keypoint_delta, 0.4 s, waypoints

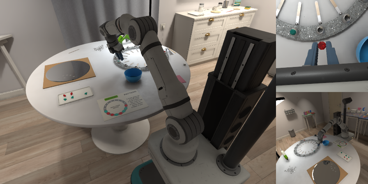R -131 464 977, 25 94 25, 74 -2 -68, 17. Base. Camera 557, -1 62 79, 100 2 0

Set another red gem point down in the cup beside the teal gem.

R521536525512494511504496517 B500500500
